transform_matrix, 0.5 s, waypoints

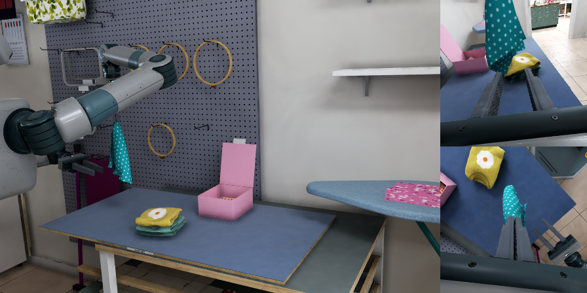R 546 -68 443, 0 0 -100, -57 82 0, 2. L 550 78 212, 0 -98 -20, -100 0 0, 42. Base. Camera -732 -1299 657, 84 50 -20, 50 -86 -4
right matrix: -0.823 -0.568 0.001 0.546 -0.568 0.823 -0.004 -0.068 0.001 -0.004 -1.000 0.443; gripper: 0.002
left matrix: 0.002 -1.000 0.004 0.550 -0.203 -0.004 -0.979 0.078 0.979 0.001 -0.203 0.212; gripper: 0.042
base: 0.000 0.000 0.000

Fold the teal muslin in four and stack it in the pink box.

right matrix: -0.973 -0.232 0.007 0.547 -0.232 0.973 -0.005 -0.068 -0.006 -0.006 -1.000 0.444; gripper: 0.000
left matrix: 0.002 -1.000 0.026 0.552 -0.194 -0.026 -0.981 0.075 0.981 -0.004 -0.194 0.222
